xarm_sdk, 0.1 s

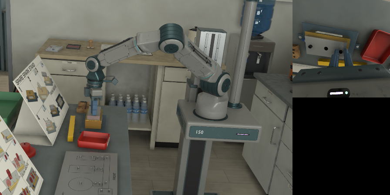R 120 -545 84, 0 0 -100, 96 27 0, 14. Base. Camera 1688 -458 734, -94 8 -34, 6 99 9
arm.set_servo_cartesian([120.5, -544.7, 83.7, -179.9, 0.0, 105.7])
arm.set_gripper_position(105)
base.move(0.0, 0.0, 0.0)

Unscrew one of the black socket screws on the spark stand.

arm.set_servo_cartesian([119.5, -545.0, 84.5, -179.9, 0.0, 137.2])
arm.set_gripper_position(2)
